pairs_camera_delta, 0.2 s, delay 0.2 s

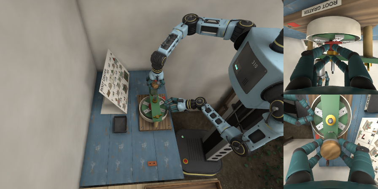R 86 -59 998, -2 60 80, -100 4 -5, 35, tips 19 -25 130, 19 26 130, -19 27 131, -19 -26 131. L 171 73 1043, -86 8 51, -28 76 -59, 3, tips 18 10 131, 19 -10 131, -19 -9 131, -19 10 131. Base. Camera 959, 2 -61 -79

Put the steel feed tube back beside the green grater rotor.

R: position x=+0 y=+3 z=+5 rotation rx=-0.3 ry=-0.3 rz=+0.1 grip=-15 thumb thumb_x=-1 thumb_y=+22 thumb_z=-8 index index_x=+0 index_y=-35 index_z=-16 middle middle_x=+0 middle_y=-37 middle_z=-18 ring ring_x=+0 ring_y=+36 ring_z=-17 | L: position x=+0 y=+0 z=+0 thumb thumb_x=+0 thumb_y=-1 thumb_z=+0 index index_x=+0 index_y=+0 index_z=+0 middle middle_x=+0 middle_y=+0 middle_z=+0 ring ring_x=+0 ring_y=+0 ring_z=+0 | base forward=+0 left=+0 turn_left=+0.0
